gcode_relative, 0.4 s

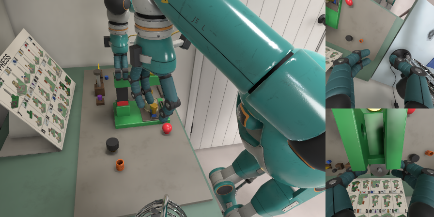R 556 -186 196, 2 0 -100, -3 100 -1, 51, tips 0 -35 132, 12 33 134, -12 33 135. L 501 177 324, -3 -2 -100, -44 90 -1, 43, tips 0 31 145, 12 -30 147, -12 -29 146. Base. Camera 565 535 599, -18 -78 -61, -98 18 5

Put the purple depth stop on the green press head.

T1 G91 G1 X0.0 Y0.0 Z0.0 A0.0 B0.0 C0.0 S59.9
T1 M100 (thumb) 0.0 -0.4 1.1
T1 M100 (index) 0.0 1.1 0.4
T1 M100 (middle) 0.0 1.3 0.4
T2 G91 G1 X0.0 Y0.0 Z0.0 A0.0 B0.0 C0.0 S43.4
